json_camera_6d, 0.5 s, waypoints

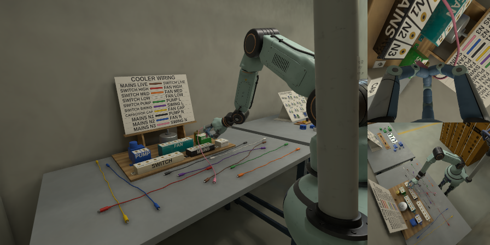R 136 57 1108, -58 37 72, -40 -90 14, 0, tips 0 -8 130, 8 1 134, -8 1 134. Base. Camera 1227, -6 -97 -22
{"arm": {"position": [0.136, 0.057, 1.108], "rotation": [-0.705, 0.205, -0.679, -0.402, -0.904, 0.144], "gripper": 0.000, "thumb": [0.000, -0.008, 0.130], "index": [0.008, 0.001, 0.134], "middle": [-0.008, 0.001, 0.134]}, "base": [0.000, 0.000, 0.000]}

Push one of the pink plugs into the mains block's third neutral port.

{"arm": {"position": [0.142, 0.090, 1.114], "rotation": [-0.705, 0.201, -0.680, -0.405, -0.901, 0.153], "gripper": 0.004, "thumb": [0.000, 0.000, 0.124], "index": [-0.012, -0.007, 0.116], "middle": [0.013, -0.008, 0.115]}, "base": [0.000, 0.000, 0.000]}
